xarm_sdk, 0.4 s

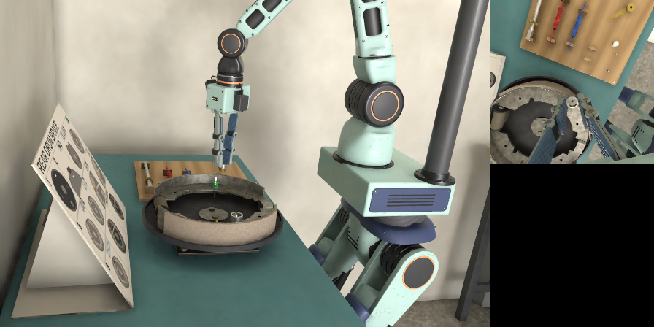R 361 -101 136, 0 -1 -100, -80 -60 0, 23. Base. Camera 631 1041 514, -26 -91 -32, -96 25 9
arm.set_servo_cartesian([360.6, -100.8, 135.9, 180.0, -0.3, -53.2])
arm.set_gripper_position(145)
base.move(0.0, 0.0, 0.0)

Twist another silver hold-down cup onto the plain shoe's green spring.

arm.set_servo_cartesian([380.8, -73.7, 128.6, 180.4, 0.2, -45.3])
arm.set_gripper_position(60)
base.move(-0.1, -0.1, 0.0)
